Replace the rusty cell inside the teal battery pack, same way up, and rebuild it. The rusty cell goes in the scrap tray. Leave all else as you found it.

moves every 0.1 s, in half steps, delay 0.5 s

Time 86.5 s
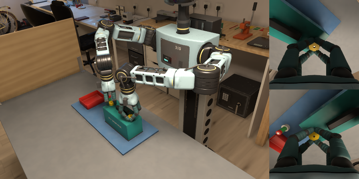C532 R459659472500600500523500403000t519493630i519508631m481507630r481491631e453591548 L484659443500600500598500481000t519508630i519493630m481492630r481507630e557602418

R501502503500358500500e496514499 L501502503500356500500t499500500i500501500m500501500r500499500e499490504
R501502503499358502500 L501502503500356500500
R502502501499358502500m500499500 L501502503500356500500t499499500i500502499m500503499r500498499
R502502501499356502500e497514498 L501502503500358500500i500502499m500502499e497486505
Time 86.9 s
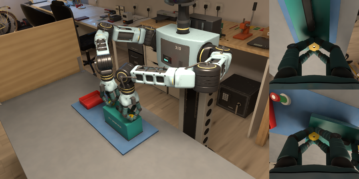C532 R459659472500600500588500452000t519492630i519508631m481507631r481491631e452594549 L484659443500600500580500560000t519507630i519493630m481492630r481507630e557600419

R501502503500364500500r500502499 L501502503500366500500t500499500i500501500r500499500
R502502501502402501500 L502502501500404500500m500501500
Rm500501500 L502502501500448500500i500501500m500501500r500501500
Rr500501500 Lt500501500i500499500
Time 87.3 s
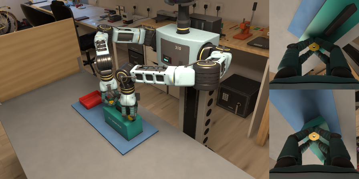C532 R459659472500600500595500533000t519492630i519508631m481508630r481491631e452596549 L484658443500600500509500600000t519508630i519493630m481492630r481507630e557598419

Lr500501500
Rt499500500m500499499r500502499
Rt499501500i500498499r500503499 Li500501500
Rt499499500i500499499m500499500r500501499 Li500499500m500499500
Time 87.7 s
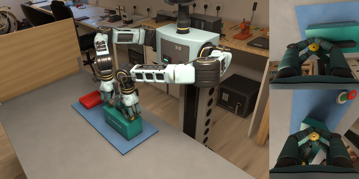C532 R459659473500600500545500589000t519492630i519508631m481507630r481491631e451598549 L484658443500600500437500578000t519507631i519493630m481492630r481507630e557596420

R502504501t500495501i500504500m500505501r500496500 L501504503t500505501i500495501m500495501r500505501
Rt500490501i500510500m500510501r500491500 L501504503500502500500t500510501i500490501m500491501r500510501
Rt500489501i500511501m500512501r500489501 L502504501500504500500t500510500i500489501m500490501r500512501
R502502501498528499500t500491501i500510501m500511501 L502502501500528500500i500489501m500491500r500511501
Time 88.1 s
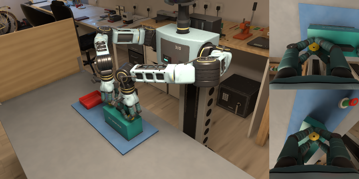C532 R459659473500600500538500593000t519492630i519508631m481507630r481491631e451599549 L484658443500600500431500572000t519508630i519492630m481492630r481507630e557596420

R502500504498572499500t500496500i500505500e502492501 L502498501500572500500i500494500m500495500r500506500
R502498504500612500500i500502500m500502500r500498500 L503498502500612500500i500498500m500498500r500502500e498510499
R501496503500634500500 L502496501500634500500
R502496501500640500500 L502498501500640500500
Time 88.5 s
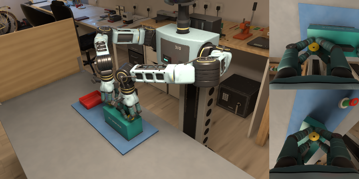C532 R459659473500600500538500593006t519488631i519511630m481510630r481489631e451599549 L484659443500600500431500572007t519513631i519489630m481488631r481510630e557596420

R502496501500642500500e505486496 L502498501500642500500e498510499
R502496501501642498500 L502496501500642500500
R502496501501642498500e506484494 L502496501500642500500
R502496501501642498500 L502496501500642500500
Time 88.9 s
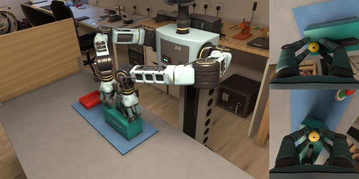C532 R459659473500600500565500576023t519480631i519520631m481520631r481481631e451598549 L484659443500600500458500591023t519519631i519480631m481480631r481520631e557597419

R502496501500642500500e508482496 L502498501502642501500e497508498
R502498501500642500500 L502498501502642501500
R502498501500642500500e508480496 L502498501500642500500
R503500502500644500500 L502498501499642502500
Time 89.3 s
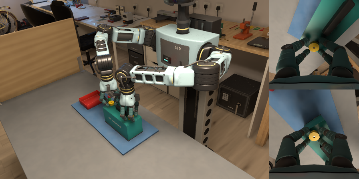C532 R459659473500600500600500503023t519480631i519520631m481520631r481480631e452595549 L484659443500600500538500592023t519519631i519480631m481480631r481520631e557599419

R502498501498644499500 L502500501500644500500
R501500503498642499500e508482496 L503500502500642500500e497510501
R501498503498642499500 L502498501500642500500
R501498503500642500500 L502498501500642500500
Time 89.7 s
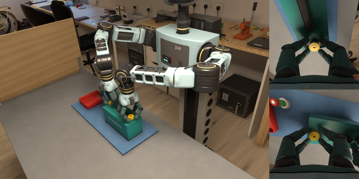C532 R459658472500600500569500428023t519480631i519520631m481520631r481480631e453592548 L484658443500600500594500534023t519519631i519480631m481480631r481520631e557600419

R503498502501642498500e510480492 L502498501500642500500e498506503
R502498501501642498500 L502500501500642500500
R502500501500642500500e514478490 L502500501499642502500
R502498501500642500500 L501500503499644502500
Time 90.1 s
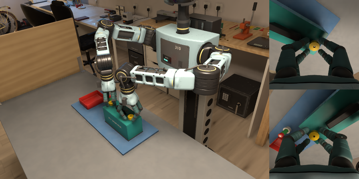C532 R459658472500600500493500400023t519480631i519520631m481520631r481480631e454590548 L484658443500600500588500452023t519519631i519480631m481480631r481520631e557602418

R502500501500642500500e516476491 L502498504500644500500e497506501
R502498501500642500500 L502498504500642500500
R502500501500644500500e518474491 L502498501500642500500
R502498501500644500500 L502500501500642500500
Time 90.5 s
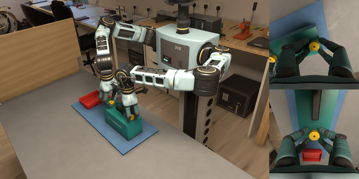C532 R459658473500600500421500438023t519480631i519520631m481520631r481480631e456586547 L484658443500600500524500403023t519519631i519480631m481480631r481520631e557603418

R502498501500642500500e521474490 L502500501500642500500e499504502
R501498503500616500500 L502500501499618502500
R501498503500572500500 L502498501499574502500
hold
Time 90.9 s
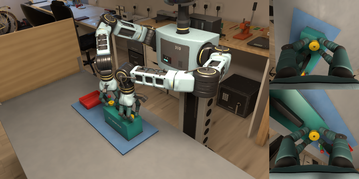C532 R459658472500600500401500517023t519480631i519520631m481520631r481480631e458582546 L484658443500600500444500417023t519519631i519480631m481480631r481520631e557605418

L502498501500508500500
hold
R503500502500500500500
hold
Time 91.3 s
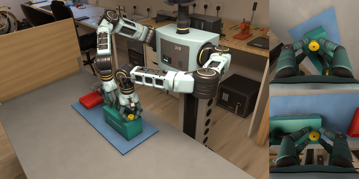C532 R459658472500600500445500583023t519480631i519520631m481520631r481480631e461577545 L484658443501600500401501484023t519519631i519480631m481480631r481520631e556605418

hold
Rt500505500i500495500m500495500r500505500 Lt500496500i500505500m500505500r500495500
hold
Rt500505500m500495500r500505500 Lt500496500i500505500m500505500r500495500
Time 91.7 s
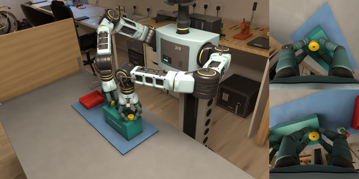C532 R459658473500600500457500590023t519480631i519520631m481520631r481480631e462577545 L484658443500600500400500498023t519519631i519480631m481480631r481520631e557606418

Rt500505500i500495500m500495500r500505500 Lt500496500i500505500m500505500r500495500
Rt500505500i500495500m500495500r500505500 Lt500496500i500505500m500505500r500495500
Rt500505500m500495500r500505500 Lt500496500i500505500m500505500r500495500
Rt500502499i500498499m500497499r500503499 Lt499500500i500502499m500502499r500499499
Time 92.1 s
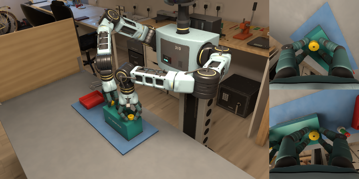C532 R459658473500600500457500590022t519481631i519519631m481519631r481481631e462577545 L484658443500600500400500498021t519518631i519481631m481481631r481519631e556606418

Rt500506498i500492497m500491497r500508497 Lt500496498i500507497m500507497r500493497
Rt500507497i500491496m500491496r500509496 Lt500492497i500514494m500514494r500486494
Rt500507497i500490496m500490496r500510496 Lt500488495i500519491m500519491r500481491
R502498501500492500500t499507497i500490496m500491496r500510496 L501498503500492500500
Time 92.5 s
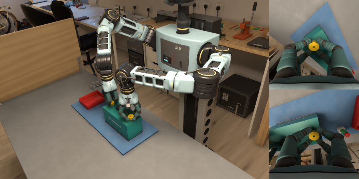C532 R459658473500600500457500590009t519488631i519513631m481513631r481487631e462577545 L484658443500600500400500498010t519513631i519487631m481487631r481513631e557606418

R502498501500454500500 L501498503500454500500m500516492
R502500501499408502500t499505498e486518503 L501500503500408500500r500486493
R501500503499374502500 L501500503500374500500
R501500503499362502500t500504499r500508497 L501500503500360500500e499492502
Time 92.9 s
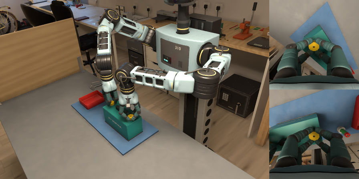C532 R459658473500600500457500590001t519492630i519509630m481508630r481492630e462577545 L484658443500600500400500498001t519509629i519491630m481492630r481508629e557606418

R501502503500358500500r500509496e482530505 L501502503500356500500
R501502503500358500500t500505498i500490496m500491496 L501502503500356500500
R502502501500356500500i500491497m500492497e486528503 L502502501500356500500
R502502501500358500500t499503499i500493497m500494498r500507497 L502502501500358500500
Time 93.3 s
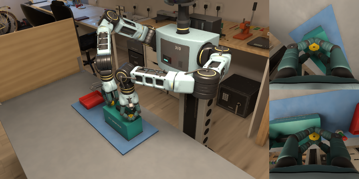C532 R459659472500600500438500579000t519494629i519508630m481507629r481493630e461578545 L484658443500600500403500476000t519507629i519494629m481493629r481506629e557606418

R502502501500358500500t499502499i500494498m500496498r500505498e487524501 L502500501500358500500e498492503
R502502501500358500500t499501500i500496499m500497499r500504499 L502500501500358500500
R502502501500356500500t499500500i500497499m500498499r500503499 L502500501500356500500
R502502501500356500500i500498499m500499500r500502499e490524500 L502502501500356500500e498492503
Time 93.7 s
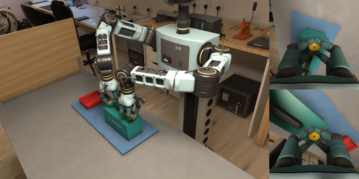C532 R459659473500600500400500508000t519494630i519508630m481507629r481493630e458582547 L484658443500600500452500413000t519507629i519494629m481495629r481505628e557604418

R502502501500356500500t500499500 L502500501501356498500
R502502501500358500500i500499500m500500501r500501500e494516501 L502500501500358500500
R502502501500358500500 L502500501500358500500
R503502502499358502500t499501500i500497499m500497499r500504499 L503500502500358500500e502490501
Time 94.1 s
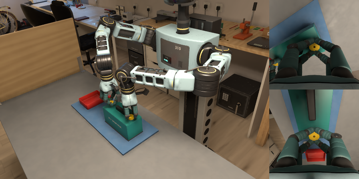C532 R459659473500600500427500432000t519494630i519508630m481507630r481493630e455586547 L484658443500600500532500405000t519507629i519494629m481495629r481504628e557603418

R502502504499356502500i500496499 L502500504500356500500
R501502503500356500500i500497499m500498499r500504499e494518501 L502500504500356500500
R501502503502358501500i500498499m500499499r500502499 L502500504500356500500
R501502503502358501500t499500500i500499500 L501500503500358500500e498490503
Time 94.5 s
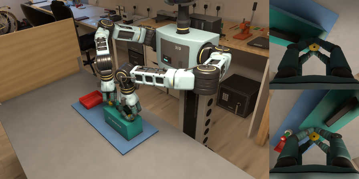C532 R459658472500600500502500400000t519493630i519508630m481507630r481492630e454590548 L484658443500600500592500461000t519507629i519494629m481495629r481504628e557602418

R502502501499358502500t500499500m500499500r500501500 L501500503500358500500
R502502501500356500500i500499500m500500501e497516498 L501500503500358500500
R501502503499356502500 L501500503500356500500
R501502503500356500500m500501500r500501500e498510499 L501500503500356500500e497488505
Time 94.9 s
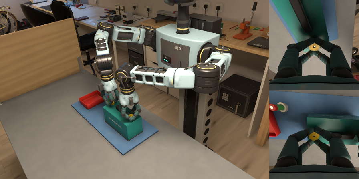C532 R459658472500600499576500435000t519493630i519508630m481507630r481492631e452593549 L484658443500600500591500542000t519507629i519494629m481495629r481504628e557600419

R501502503500358500500i500499500 L501500503498358499500
R501502503500366500500i500501500 L501500503498366499500
R502502501499404502500 L501500503500404500500
R502502501499448502500i500499499 L501500503500448500500
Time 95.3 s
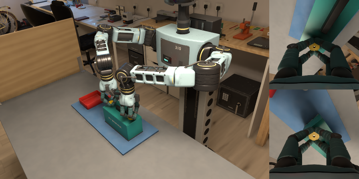C532 R459658472500600500599500512000t519493630i519508631m481507630r481492631e452596549 L484658443500600501529499596000t519507629i519494629m481495629r481504628e557599419

Rt499500500i500498499m500499500r500502499
Rt499501500i500496499m500497499r500504498
Rt499502500i500495499m500496499
Rr500504498
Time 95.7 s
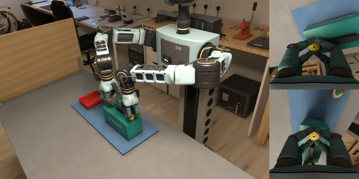C532 R459658473500600500558500582000t519492630i519509631m481507630r481492631e451598549 L484658443500600500449500586000t519507629i519494629m481495629r481504628e557597419

Rt500500499i500497499m500498499r500503499 L499502502t499494497i500512494m500511494r500490495
R502504501t500495500i500503500m500504500r500497500 Lt499501500i500502498m500501498r500500499
R502504501500502500500t500490501i500509501m500510501r500490501 L499504502500502500500t499510502i500490502m500490502r500511502
Rt499488501i500511500m500512501r500488500 Lt500512502i500487502m500486502r500515502
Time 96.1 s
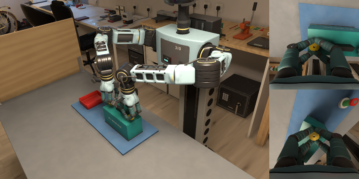C532 R459658472500600500538500593000t519493630i519508630m481507630r481493630e451599549 L484658443500600500431500572000t519507629i519494629m481495629r481504628e557597419

R502502501500528500500t499490501i500511500m500512501r500489500e502494497 L501504503500528500500t500513502i500486502m500485502r500516503e496500502
R501500503500570500500i500506500m500507500r500494500 L502500501500572500500t500507501i500488502m500488501r500513502
R502498501500612500500t500499500i500502500m500503500r500498500e504486498 L503496502500612500500t500502501i500495501m500496501r500505501
R503496502500634500500 L503494502500634500500t500499500i500499500r500501500
R502496501501640498500m500499500e505484496 L502496501500640500500i500502500m500502500r500498500e498510499
R502496501499642497500 L502498501500642500500
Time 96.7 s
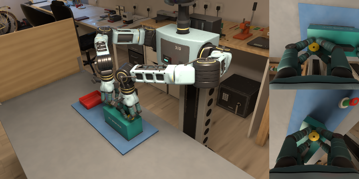C532 R459659473500600500538500592013t519485631i519514631m481514631r481486631e451599549 L484659443500600500431500573009t518514630i519488630m481489630r481511629e557597419

R499496502498642499500 L502498501500642500500
R502496501500642500500e505486496 L502496501500642500500e501510498
R501496503500642500500 L502496501502642501500
R502496501501642498500e508480496 L502496501502642501500
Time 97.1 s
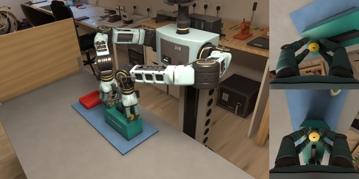C532 R459659473500600500579500561023t518480631i519520631m481520631r481480631e451597549 L484659443500600500477500597025t519520631i519479631m481479631r481522631e557598419

R503498502501644498500 L502498501500644500500
R502498501501644498500 L502498501500644500500e497506501
R503500502500642500500 L502500501500642500500
R502498501500642500500e508482496 L502500501500642500500
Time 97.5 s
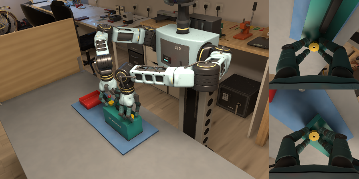C532 R459658472500600500598500482023t518480631i519520631m481519631r481480631e452595549 L484658443501600500556500583023t519520631i519480631m481480631r481520631e557600419

R502498501500642500500 L502500501500642500500
R502498501500642500500e511478495 L502498501500642500500
R501500503500642500500 L502498501500642500500
R502500501498642499500e511480495 L502498501500642500500e497506501
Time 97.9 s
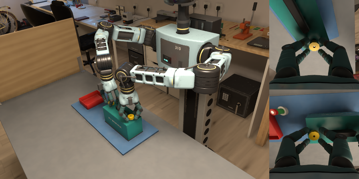C532 R459658473500600500553500415023t518480631i519520631m481519631r481480631e453592548 L484658443500600500599500513023t519520631i519481631m481480631r481520631e557601418

R501498503498642499500 L502500501500642500500
R502498501500642500500 L502500501500642500500
R503498502500642500500e513478492 L502500504500642500500e498506499
R502500501500644500500 L503498502500642500500
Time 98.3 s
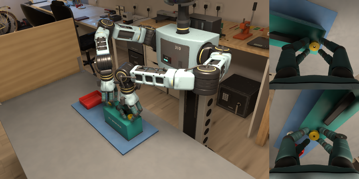C532 R459658472500600500472500404023t518480631i519520631m481519631r481480631e454589548 L484658443500600500576500435023t519520631i519481631m481480631r481520631e557603418

R502498501500644500500e517474492 L502498501499644502500
R501498503500642500500 L502498501502644501500
R501498503500642500500e521474490 L502500501500642500500e497504501
R502498501500642500500 L502500501500642500500
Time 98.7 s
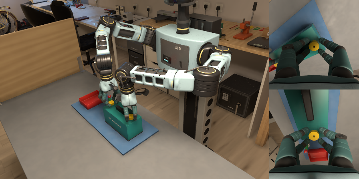C532 R459658473500600500410500456023t518480631i519520631m481519631r481480631e456585548 L484658443501600500503500400023t519520631i519481631m481480631r481520631e556604418

R503500502500618500500 L501500503499618502500
R502498501500574500500 L501498503499574502500
hold
L502498501500508500500
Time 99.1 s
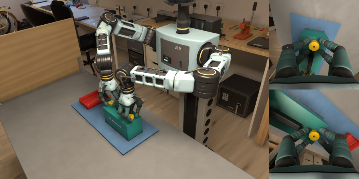C532 R459658473500600500407500538023t518480631i519520631m481519631r481480631e458581546 L484658443500600500428500431023t519520631i519481631m481480631r481520631e557605418

hold
hold
Rt500505500i500496500m500496500r500504500 Lt500495500i500505500m500505500r500495500
hold
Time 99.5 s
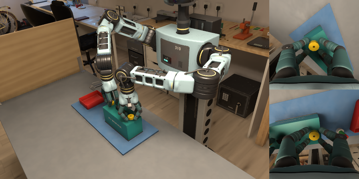C532 R459658473500600500454500589023t518480631i519520631m481519631r481480631e461577545 L484658443500600500400500494023t519520631i519481631m481480631r481520631e556606418

Rt500505500i500496500m500496500r500504500 Lt500495500i500506500m500505500r500495500
Rt500505500i500496500m500496500r500504500 Lt500495500i500506500m500505500r500495500
Rt500505500i500496500m500496500r500504500 Lt500495500i500505500m500505500r500495500
Rt500505500i500496500m500496500r500504500 Lt500496500i500504500m500505500r500495500
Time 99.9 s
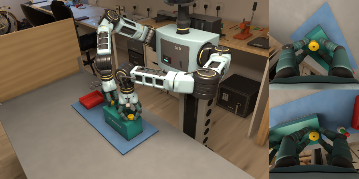C532 R459658472500600500457500590023t518480631i519520631m481519631r481480631e461577545 L484658443500600500400500498022t519519631i519481631m481480631r481520631e556606418

Rt500503500i500496500m500496500r500504500 Lt500497499i500507498m500506498r500494498
Rt500502499i500498499m500498499r500502499 Lt500493497i500514494m500512495r500488495
Rt500504498i500494498m500493498r500506498 Lt500492496i500515493m500513494r500486494
Rt500508497i500490496m500488496r500510496 Lt500493497i500512494m500511495r500489495
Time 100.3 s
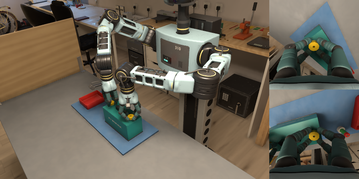C532 R459658472500600500457500590012t518487631i519515631m481515631r481485631e461577545 L484658443500600500400500498010t519513631i519487631m481486631r481514631e556606418

R502500501500492500500m500489495r500510496 L501498503500492500500i500510496
R502500501500454500500t500507497i500490496m500489495r500510496e496508499 L501498503500452500500m500509496
R501500503500408500500 L502500501500408500500e496494502
R501500503498374499500t500504498i500492497m500493497r500507497 L502500501500374500500i500510495m500510496
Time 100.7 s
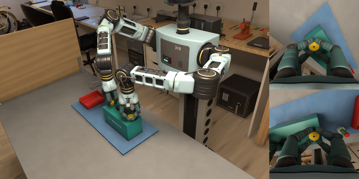C532 R459658472500600500457500590005t519490631i519511630m481512631r481489630e461577545 L484658443500600500400500498000t519508630i519492630m481492630r481508630e556606418

R501502503500360500500t500504498i500492496m500492496 L501500503500362500500r500491496
R502502501499358502500t499505498i500491496m500492496r500508496e482528505 L501502503500358500500t500494498i500511495m500511495r500490496e499494502
R502502501499358502500m500491496r500509496 L501502503500358500500i500510495m500510495r500491496
R502502501500358500500e486526503 L502502501500358500500m500509496
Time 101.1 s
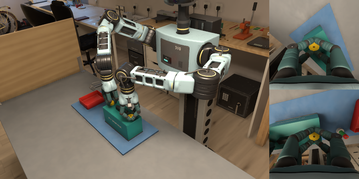C532 R459658472500600500445500584000t519494630i519508630m481507629r481493629e461578545 L484658443500600500401500484000t519507629i519493630m481492630r481506629e556606418

R502502501500358500500 L502502501500358500500t499495498i500509496r500492496
R502502501500356500500e489524502 L502502501500356500500t499496499i500507497m500507497r500493497e497494501
R502502501500356500500 L502502501500356500500m500506498r500494498
R502502501500358500500 L502502501500356500500t500497499i500506498r500495498
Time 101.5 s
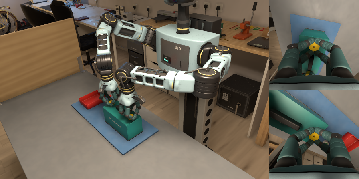C532 R459658472500600500402500519000t519494629i519508629m481507629r481493629e458582546 L484658443500600500443500418000t519507630i519494630m481493630r481506629e557605418

R502502501500358500500i500492496m500493497r500507497e490522500 L502502501501358498500i500505498m500505498r500496498e498492503
R502500501500358500500 L502502501501358498500t500498500i500504499m500503499r500497499
R502502501500356500500 L502502501500358500500t499499500i500502499m500502499r500498499
R502502501499356502500e494520498 L502502501500356500500r500499500e499492502
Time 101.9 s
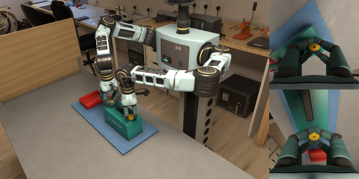C532 R459658473500600500420500439000t519494629i519508629m481507629r481493629e456586547 L484658443500600500522500403000t519507630i519494630m481493630r481506630e557604418

R502502501499356502500 L502502501500356500500i500502500m500501500
R502500501499358502500 L502502501500356500500t500499500i500501500
R502500501502358501500e497516498 L502502501500358500500t499500500i500500499m500501500r500500501e498492503
R502502501502358501500 L501502503500358500500i500501500m500501500
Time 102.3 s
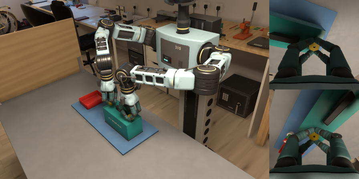C532 R459658473500600500491500400000t519494629i519508629m481507629r481493629e454589548 L484658443500600500587500451000t519508630i519493630m481493630r481507630e557602418

R502502501501356503500e498512496 L501502503500358500500
R502502501499356502500 L501502503500356500500
R502500501500356500500 L502504501500356500500r500501500e498490503
R502502501500358500500e497514498 L502504501500356500500i500500499m500501500
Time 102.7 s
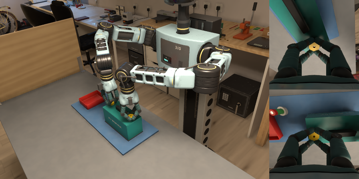C532 R459658473500600499568499427000t519494629i519508629m481507629r481493629e453593549 L484658443500600500594500533000t519508631i519493631m481492630r481507630e557601419

R502502501500358500500 L501504503500358500500t501500500
R502500501499358502500 L501502503500358500500
R502500501499364502500e497512501 L501502503500366500500
R502502501500404500500 L502502501500404500500t499500500
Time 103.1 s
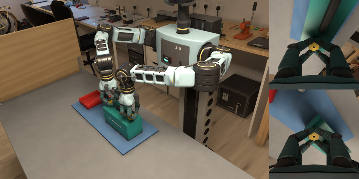C532 R459658472500600500600500502000t519494629i519508629m481507629r481493629e452595549 L484658443500600500539500592000t518508631i519493631m481492631r481507631e557599419

R502502501500448500500 L501502503500448500500i500500501m500500499
hold
hold
L502502501m500501500
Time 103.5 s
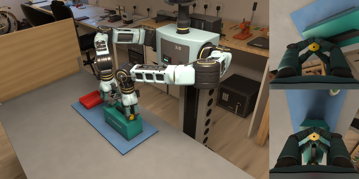C532 R459658472500600500566500576000t519494629i519508629m481507629r481493629e451598549 L484658443500600500458500591000t519508631i519492630m481492631r481507630e557597419

hold
Rt500503498i500494497m500494497r500506497 Lt500501500i500499500m500500501r500502501
Rt500496501i500501500m500502500r500499500 L502504501t500505500i500494500m500495500r500506501
R502504501500502500500t500489501i500509501m500510501r500491501 Lt500510500i500490500m500491500r500511501
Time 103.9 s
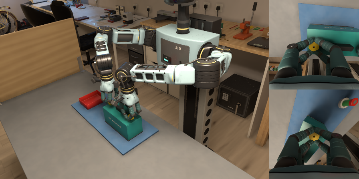C532 R459658472500600500538500593000t519494629i519508629m481507629r481493629e451598549 L484658443500600500431500572000t519508631i519492631m481491630r481507630e557597419

Rt499487502i500512502m500512502r500488502 L502506501500504500500t500510501i500489501m500490501r500512501
R502504501500528500500t499487501i500512502m500513502r500488502 L502502501500528500500t500507500i500490500m500493500r500510500e496498502
R501498503500572500500t500493501i500507501m500509502r500493501 L501500503500572500500t500503500i500495500m500496500r500505500
R501496503500612500500t500498500i500503500m500504500e503490499 L502496504500612500500i500498500r500502500
R501496503500634500500m500501500 L503496502500634500500
R502496501500640500500t500501500m500499500r500501500e505486496 L502496501500640500500e498510499
